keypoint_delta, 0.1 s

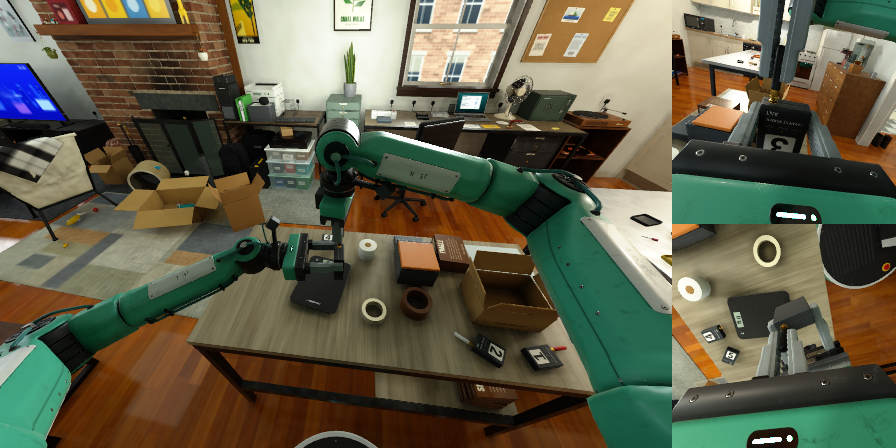R 7 350 374, 1 100 1, -24 1 -97, 9. L 4 405 359, 100 0 -1, -1 0 -100, 54. Base. Head 0 40. Camera 710, 0 65 76, 100 0 0

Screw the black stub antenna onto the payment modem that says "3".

R500500500500500496501500505 L500500500500500509500500490 B500500500 E501500
